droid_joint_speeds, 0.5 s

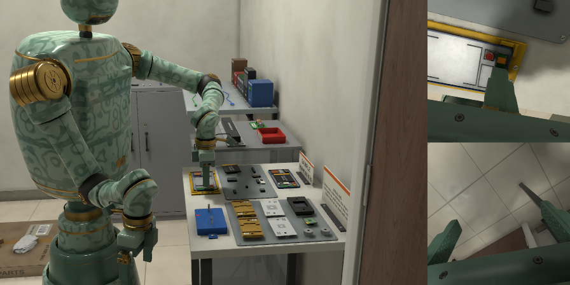R joints 24 -11 35 109 82 164 63, 373 -367 -9, -7 0 -100, 0 100 0, 110. L joints 76 30 -94 109 98 -99 -46, 400 96 28, 0 0 -100, 38 -93 0, 0. Torso joints 334. Base. Camera 808 -1204 604, -27 91 -31, 96 28 -1

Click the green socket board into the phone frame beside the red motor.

[0.00, 0.00, 0.00, 0.00, 0.00, 0.00, 0.00, 0.00, -0.02, 0.11, 0.03, -0.04, -0.02, 0.04, -0.16, 1.00, 0.000, 0.000, 0.000, 0.000]
